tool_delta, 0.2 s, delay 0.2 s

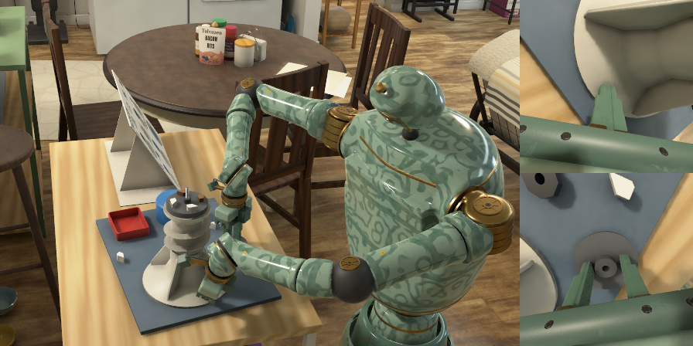R -16 1097 1499, 0 100 0, 54 0 84, 36. L -70 1089 1259, -23 90 38, 31 -30 90, 0. Base. Camera 1126, 3 51 86, 100 -5 0

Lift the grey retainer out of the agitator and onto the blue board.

R498480426500500508500 L500500500500500500500 B500500500
